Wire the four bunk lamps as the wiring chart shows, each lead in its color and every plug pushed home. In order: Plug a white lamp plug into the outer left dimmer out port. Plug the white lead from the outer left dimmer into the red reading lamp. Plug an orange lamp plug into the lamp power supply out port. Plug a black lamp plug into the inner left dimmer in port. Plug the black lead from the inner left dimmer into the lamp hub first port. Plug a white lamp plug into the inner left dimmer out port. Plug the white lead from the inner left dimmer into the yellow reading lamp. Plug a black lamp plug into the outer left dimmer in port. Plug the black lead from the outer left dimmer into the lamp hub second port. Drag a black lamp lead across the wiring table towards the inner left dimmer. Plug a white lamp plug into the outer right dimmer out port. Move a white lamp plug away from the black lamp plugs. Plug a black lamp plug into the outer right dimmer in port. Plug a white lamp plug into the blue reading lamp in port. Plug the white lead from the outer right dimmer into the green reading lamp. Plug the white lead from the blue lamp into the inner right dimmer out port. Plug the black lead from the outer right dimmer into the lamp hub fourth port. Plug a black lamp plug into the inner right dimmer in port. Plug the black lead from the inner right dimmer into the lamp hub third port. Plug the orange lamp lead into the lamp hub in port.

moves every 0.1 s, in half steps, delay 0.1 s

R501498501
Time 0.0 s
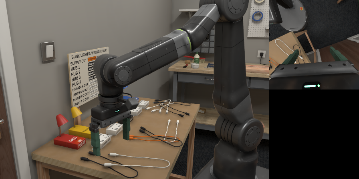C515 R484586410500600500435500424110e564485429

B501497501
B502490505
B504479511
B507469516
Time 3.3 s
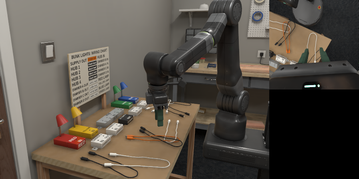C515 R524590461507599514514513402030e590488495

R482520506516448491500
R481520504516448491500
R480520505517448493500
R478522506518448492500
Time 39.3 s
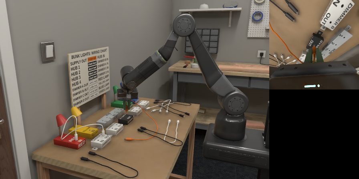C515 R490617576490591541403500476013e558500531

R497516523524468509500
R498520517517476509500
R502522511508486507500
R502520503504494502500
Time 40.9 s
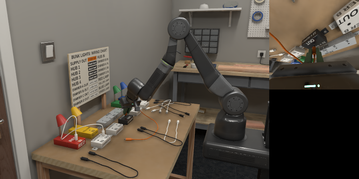C515 R489627581474582551411501455013e553504536

R503512501
R503518501
R503524501
R501524502
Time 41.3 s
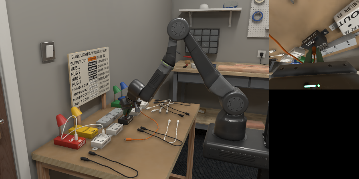C515 R489628580474581552411500455013e553505536

R501518502
R501510502
R502502503
R502500503
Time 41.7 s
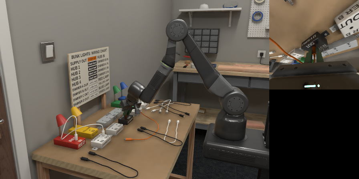C515 R489629580474581552411501455013e552506536

R502498503
hold
hold
R501498502500500500515
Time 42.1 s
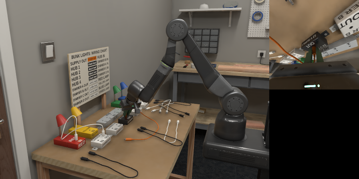C515 R489629580474582551411500455013e552505536

hold
hold
hold
hold
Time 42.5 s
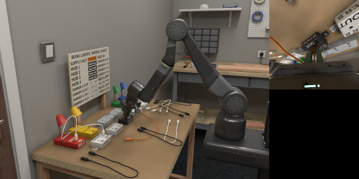C515 R489629580474582551411501454019e552505536

hold
hold
hold
R510474485
R517450469500498500500
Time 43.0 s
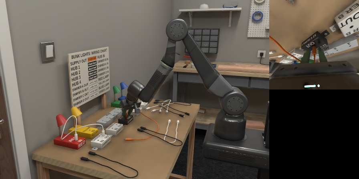C515 R489628580474582551411501455028e552505537

R526434457500488496500
R528434453500478488500
R525448455501464481500
R522468462501454474500
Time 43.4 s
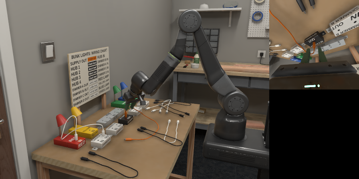C515 R494615571473583548417505444028e564496530

R520480467503452473500
R521486469503450473500
R522490471503450470500
R522494471505452469500
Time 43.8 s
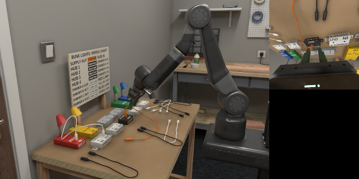C515 R499611564474588539446521418028e572491526

R520498470506452471500
R521500472506452471500
R522500474508452470500
R521502476511452471500
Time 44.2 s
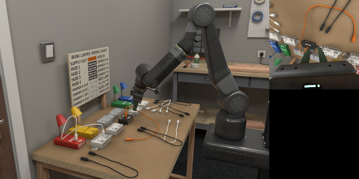C515 R503610557482592535491534406028e575490523

R519504477512454470500
R519504477512454470500
R519506477514454469500
R518506480515456470500
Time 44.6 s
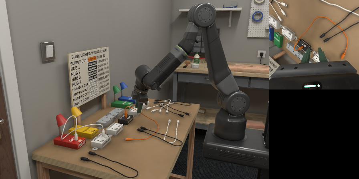C515 R507612552490591539532541414028e574490519

R516508479516456472500
R517508481519454473500
R517508481521454472500
R517508481520454475500
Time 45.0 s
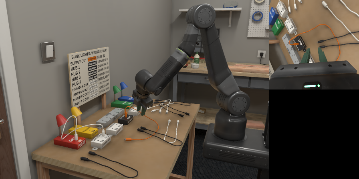C515 R510613548493588548563541434028e573491516

R517510481521454476500
R517510481522454478500
R517512481522454478500
R517514481522454478500
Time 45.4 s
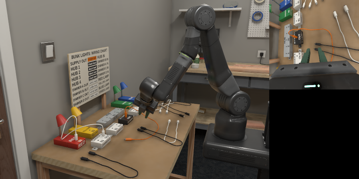C515 R514616543489579560590533473028e570493510

R515516482523454480500
R513516483522452482500
R513518483523452484500
R514520485523452484500
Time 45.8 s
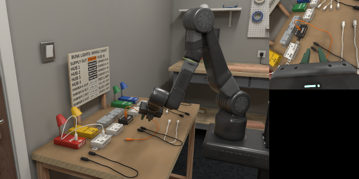C515 R516619539479571567597523507028e568495506

R511522487521450485500
R509522488521450488500
R507522492521454488500
R504524495518460492500
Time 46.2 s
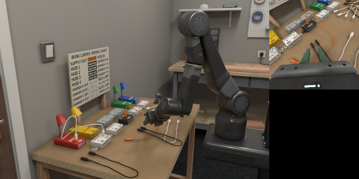C515 R519625536458562567587505549028e560500504

R500524500513472495500
R498524504507482496500
R498514504
hold
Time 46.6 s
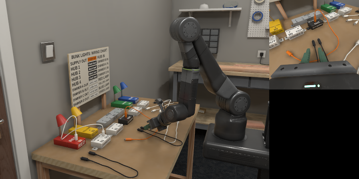C515 R518629536450559564579499562028e553505506

hold
R503500501
hold
R499500503500498500494
R493504511500492500500
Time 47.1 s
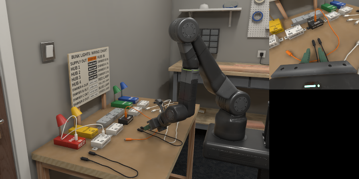C515 R518630536450559564579499562028e553505506

R484510523500488500500
R477512532498486501504
R475512533498484501500
R477516532500486500500
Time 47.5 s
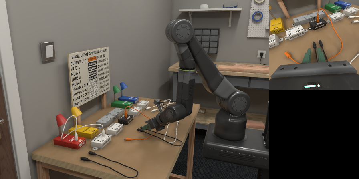C515 R515631540446559560574499568022e550507515

R478520529500488500500
R484522523
R490522515
R497514506
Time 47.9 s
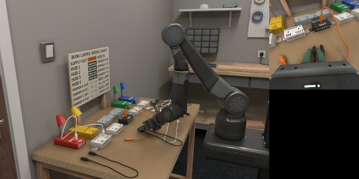C515 R509636547441559555568499573022e543512527

hold
hold
R502498499500500500479
hold
hold
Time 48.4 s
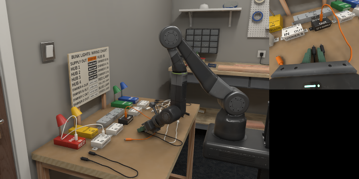C515 R509638547441559555568499573022e543513527

hold
hold
hold
hold
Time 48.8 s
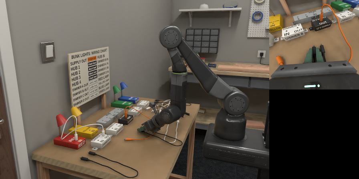C515 R509638547441559555568499573013e543513527

hold
R498480501496504498500
R497460502493512492500
R494454501486522485500
R487458498480528482500
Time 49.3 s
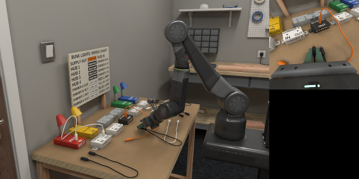C515 R508633547447563556572499569013e549507526

R484464496477530484500
R484470496477528484500
R482474497478528485500
R480476498476530486500
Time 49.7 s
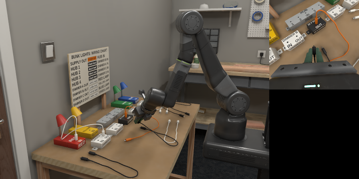C515 R504625547470580552587500550012e563497517

R480478498473532486500
R477482497469534486500
R474482495465538488500
R471482494462540490500
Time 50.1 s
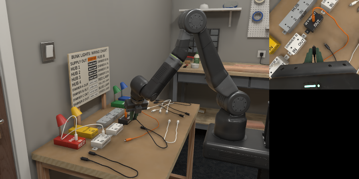C515 R498620546490593536597500526012e563497517

R468484493460540491500
R466488494460540495500
R466490494460542498500
R467490496460542503500
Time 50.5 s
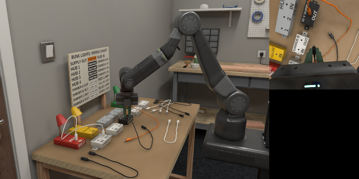C515 R490618544501600508600500495012e559499523

R466492497459540505500
R465496495459540510500
R465500495461540513500
R466500494462540515500
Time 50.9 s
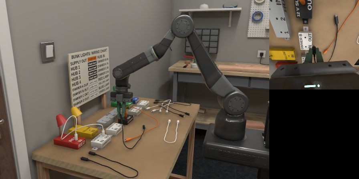C515 R483617543494598482595500469012e556501529

R467502496463540517500
R470508497465538520500
R476514498470536520500
R481518499476530519500
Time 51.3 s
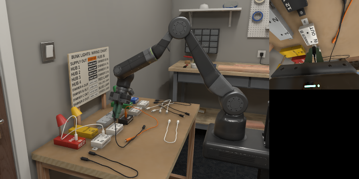C515 R475619542470587460580500440012e555503538

R486520499485520514500
R493522500491512508500
R499520498
R502514499
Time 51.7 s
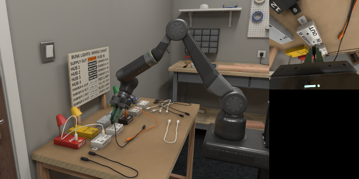C515 R472623542460581457573499431012e553505540

hold
hold
hold
R502504499
R502508499
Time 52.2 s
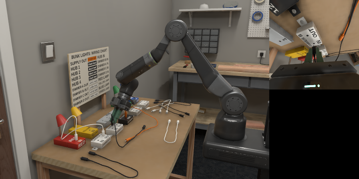C515 R472625542460581457573500432012e552506541

R502510499
R502510499
R502510499
R503512501
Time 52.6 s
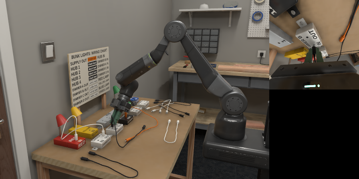C515 R472627542460581457573499432012e551507541

R503514501
R503518501
R502520499
R502518499502500499500
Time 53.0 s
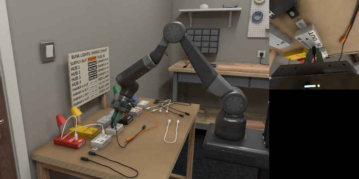C515 R472629542460581457573500432012e550509542

R503508501
R503502501
R502498499
R502496499
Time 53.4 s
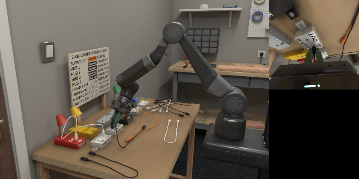C515 R472629542460581457573500432012e550508541

hold
hold
R503496501500500500515
hold
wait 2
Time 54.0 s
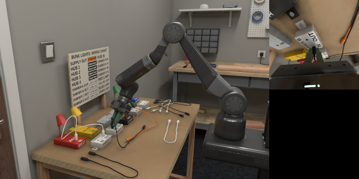C515 R472629542460581457573500432012e550508541

hold
hold
hold
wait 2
R512476512
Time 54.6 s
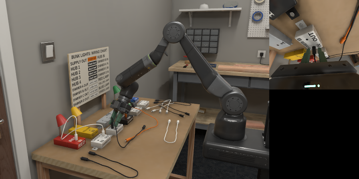C515 R472629542460581457573500432027e550508541

R526450524502500499500
R541430534508496493500
R547426533515492486500
R547442521528488477500
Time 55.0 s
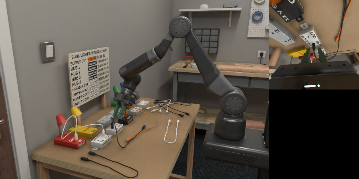C515 R480615548466585461575500434027e560500540

R547466509539484468500
R544484500544482465500
R544496495545482467500
R543506491546482468500
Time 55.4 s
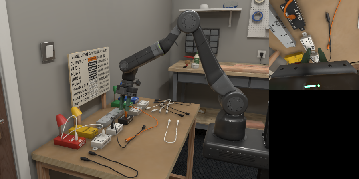C515 R488611549488598483582500442027e564497533

R542510489547482470500
R541516487548482472500
R540520486549482474500
R539524487550482475500
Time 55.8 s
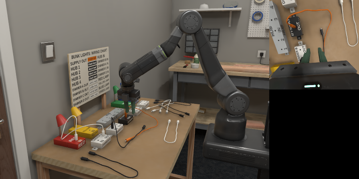C515 R498614547512597523589500455027e561498520

R538528489551482477500
R538532489551482480500
R536536490552484481500
R531538498549484485500
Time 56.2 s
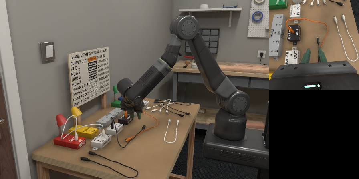C515 R506621544521577560595500467027e552505508

R527538503541486487500
R520534507529490490500
R515530510518494494500
R510518508
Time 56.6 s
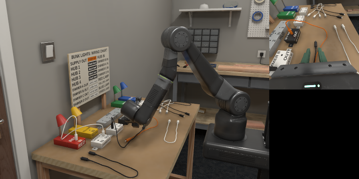C515 R510629545520559578597500475027e544515501

hold
hold
R508506518500502500500
R515514538500506500500
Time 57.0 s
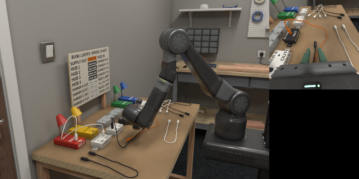C515 R511630547521558579597500475027e542516502

R519518544500508500500
R520520542500506500500
R516524532500504500500
R511526523
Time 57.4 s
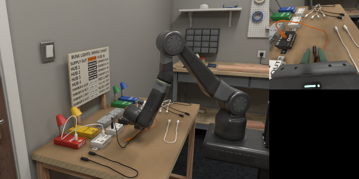C515 R514635556525558577595499470027e539519507

R509518511
hold
hold
R500498500501500502473
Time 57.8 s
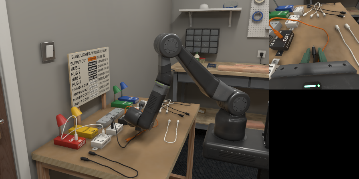C515 R515638557525558577595499470027e537520508

hold
hold
hold
hold
